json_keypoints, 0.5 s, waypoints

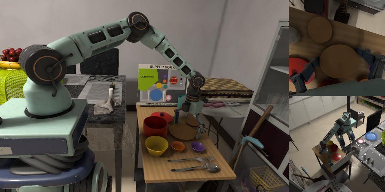R 197 -570 745, 0 0 -100, -86 -51 0, 138. Base. Camera -494 -247 1248, 91 -12 -41, -10 -99 6
{"arm": {"points": [197.1, -570.8, 864.9, 264.8, -530.1, 745.0, 129.2, -610.4, 744.8]}, "base": [0.0, 0.0, 0.000]}

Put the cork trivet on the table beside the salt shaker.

{"arm": {"points": [197.0, -571.0, 864.6, 257.1, -533.7, 744.7, 135.5, -605.7, 744.6]}, "base": [0.1, 0.0, 0.000]}
